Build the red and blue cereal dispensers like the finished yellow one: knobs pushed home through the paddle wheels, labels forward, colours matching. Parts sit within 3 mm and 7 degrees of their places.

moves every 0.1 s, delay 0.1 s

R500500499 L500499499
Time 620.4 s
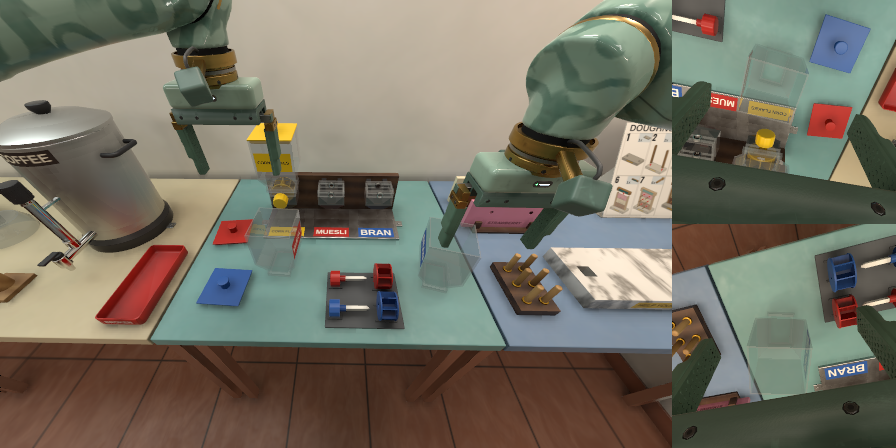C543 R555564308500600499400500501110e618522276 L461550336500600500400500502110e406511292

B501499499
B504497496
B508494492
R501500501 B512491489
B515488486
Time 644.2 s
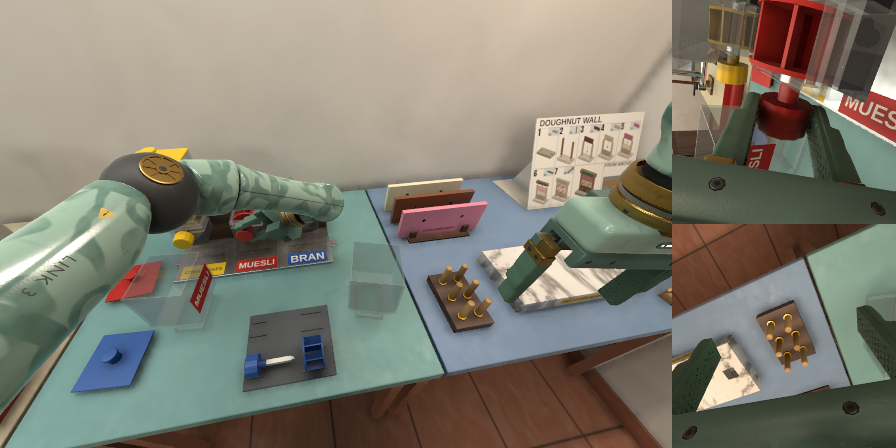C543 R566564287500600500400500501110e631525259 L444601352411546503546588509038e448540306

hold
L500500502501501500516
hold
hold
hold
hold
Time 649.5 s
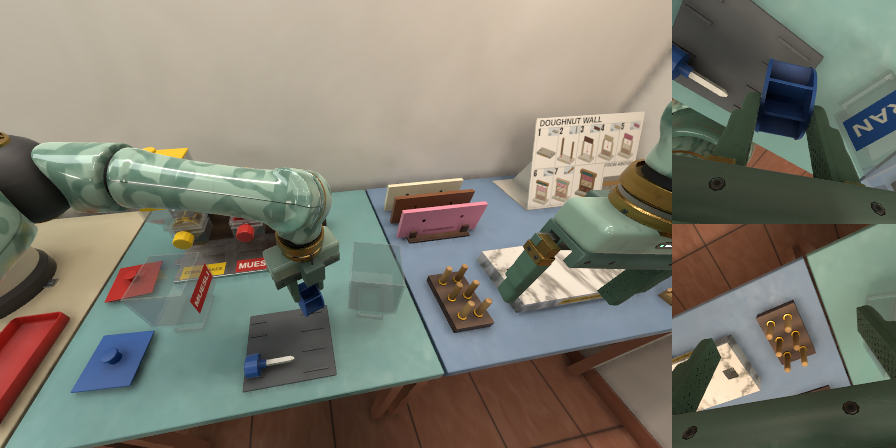C543 R566564287500600499400500501110e631525258 L486596317498600502577500563038e417529302

L492474551502468502500
L493476552501468502500
L493477553501468502500
L492480554502467502500
L492483553502468502500
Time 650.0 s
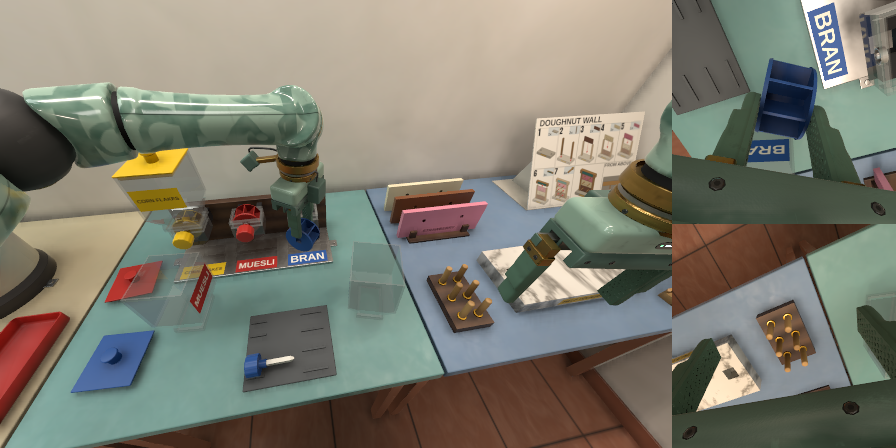C543 R566564287500600500400500501110e631525258 L482584343495600500532501595038e425522303

L493489547501474501500
L495493542501479501500
L496499533502485502500
L497507520501492502500
L498509510501497501500
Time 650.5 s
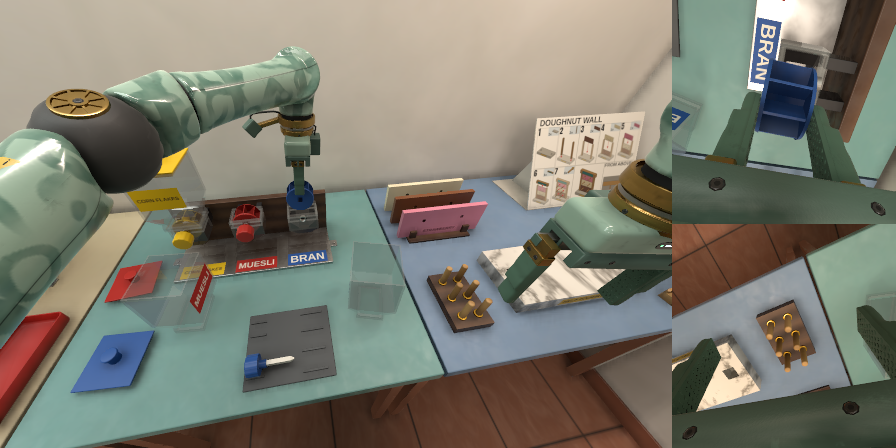C543 R566564287500600500400500501110e631525258 L478578368493600499484500599038e450527305

L499506504
hold
hold
hold
hold
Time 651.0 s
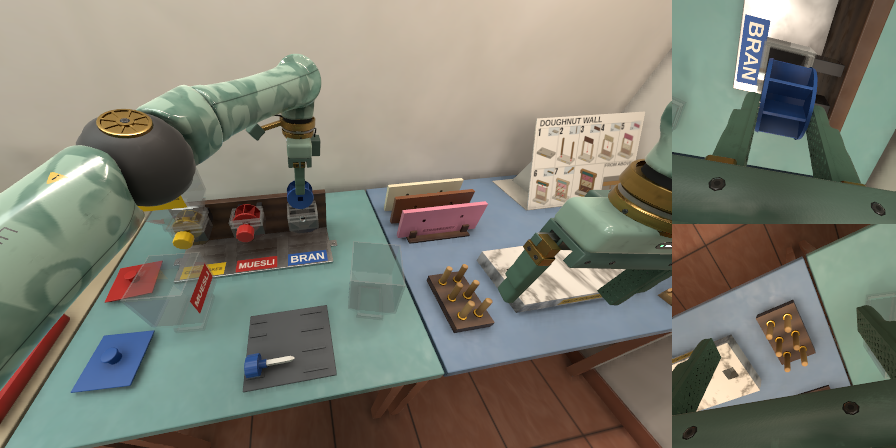C543 R566564287500600499400500501110e631525258 L478581370492600499483500599038e451529305

L500507499500500499500
L501515498500500498500
L500522499
L499524500
L500522499
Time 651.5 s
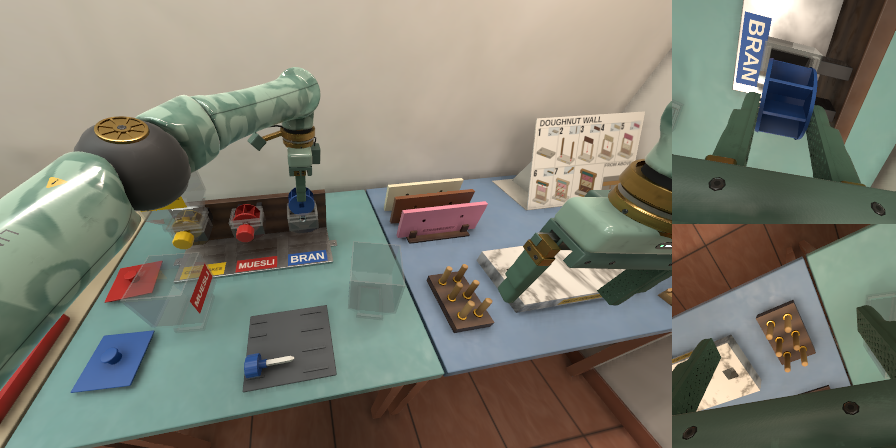C543 R566564287500600499400500501110e631525258 L478588370494600499483500599038e449533306

L500517499
L500511499
L500505500
hold
hold
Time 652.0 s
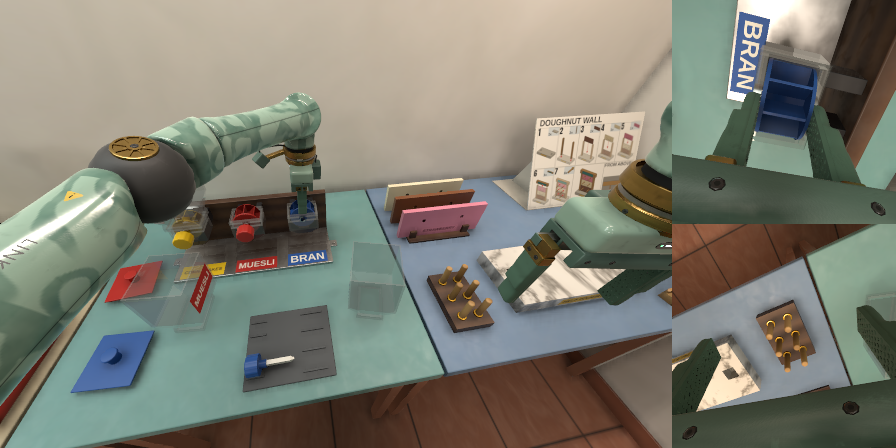C543 R566564287500600500400500501110e631525258 L478595370494600499483500599038e448536306

L501501499500500499514
hold
L499500500500500500500
hold
hold
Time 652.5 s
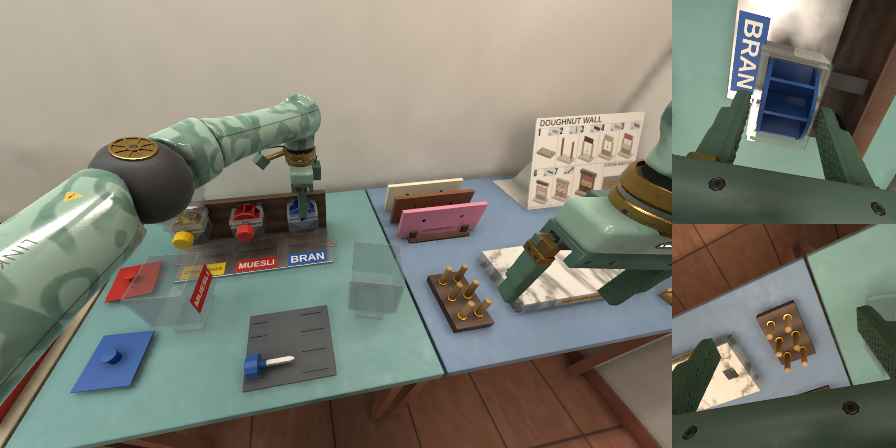C543 R566564287500600499400500501110e631525258 L478596370494600499483500599052e448536306

hold
L500490499
L500481498500501500500
L499480493500507500500
L498483487500516500500
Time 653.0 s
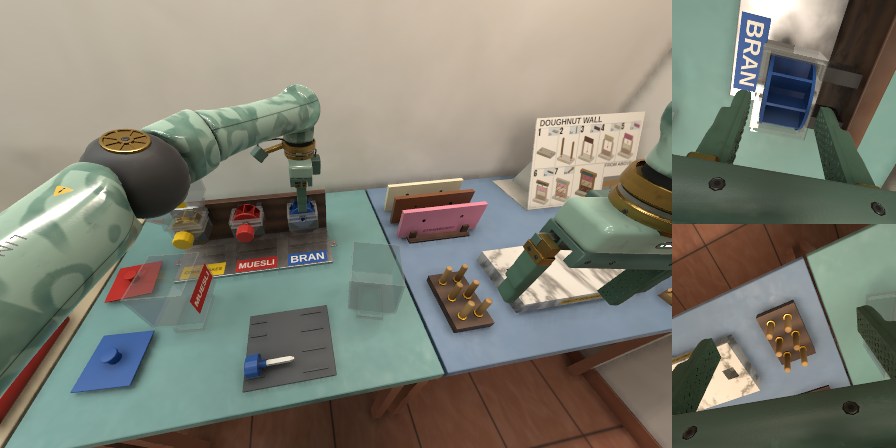C543 R566564287500600499400500501110e631525258 L478591369494600499485500599052e447534306

L497490476500528499500
L496496467500537499500
L495501463499542499500
L496504461499544499503
L497507461499544499500
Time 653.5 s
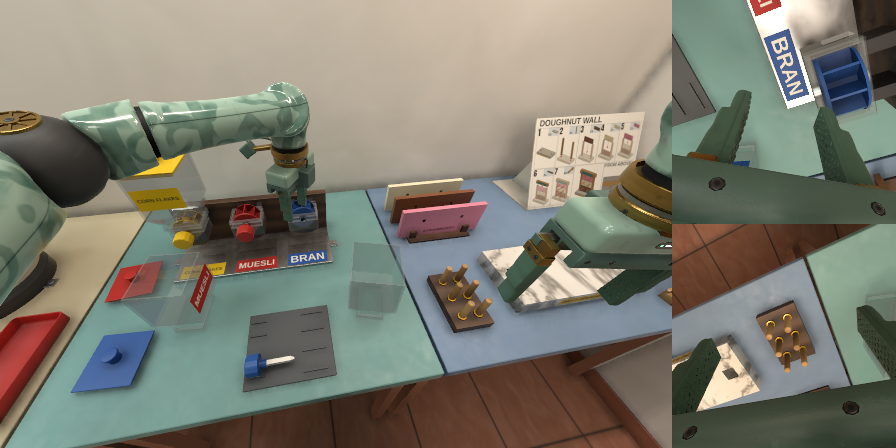C543 R566564287500600499400500501110e631526258 L476588352496600503553499585055e423530304

L497509461498544499500
L496510461498544500500
L496511461499543500500
L497512461498543500500
L497512461498544500503
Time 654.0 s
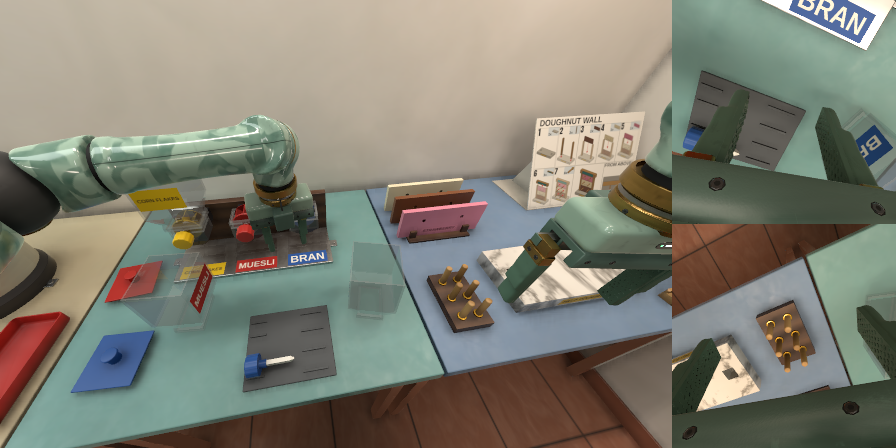C543 R566564287500600499400500501110e631525258 L474594331499600504598500518055e409538300

L496513460498544500500
L496514460499543500500
L496514460499543500500
L496515461498543500500
L496516461498542501500
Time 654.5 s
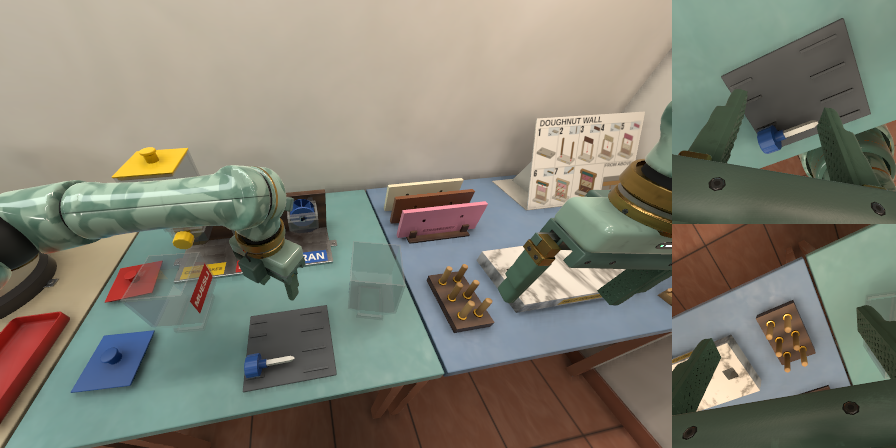C543 R566564287500600499400500501110e631525258 L472601309501600502579500439058e401549295

L496517461499542501500
L495517463499540501500
L494518466499536500503
L494517476499525500500
L495513486500514500500
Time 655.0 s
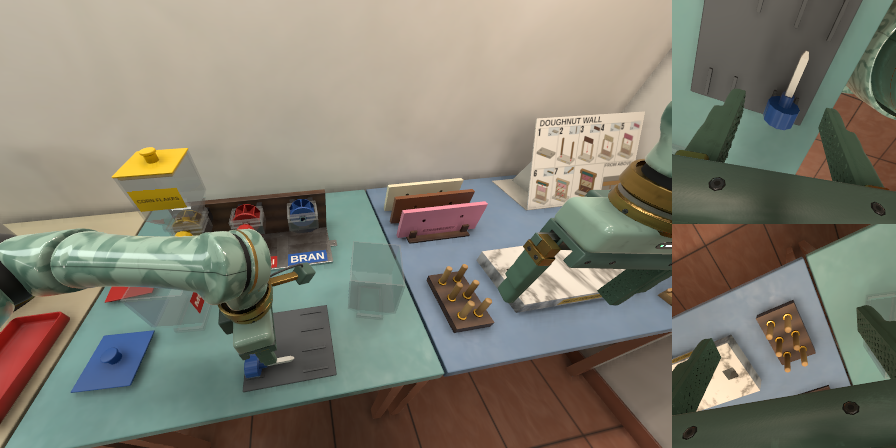C543 R566564287500600499400500501110e631525258 L470611291500600500522500402061e398560291

L497507493500506500500
hold
hold
hold
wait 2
L493506499
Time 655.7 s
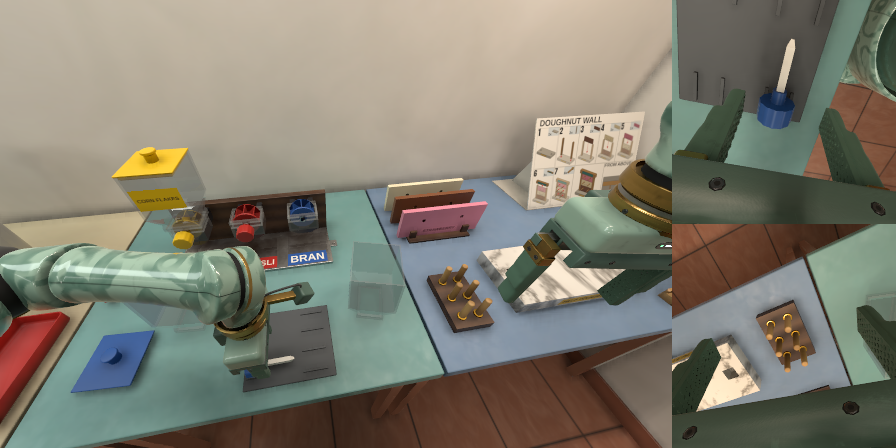C543 R566564287500600499400500501110e631525258 L469613289500600500517500401061e397561289

L485514498
L480523497
L481529498
L488529498
L496525499
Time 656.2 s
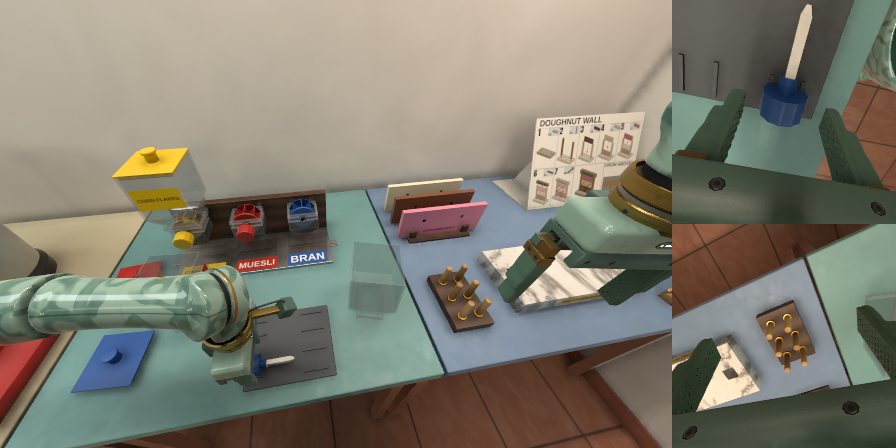C543 R566564287500600499400500501110e631525258 L460626288500600500517500401061e389569279

L500516500
L500507500
L500502500
hold
hold
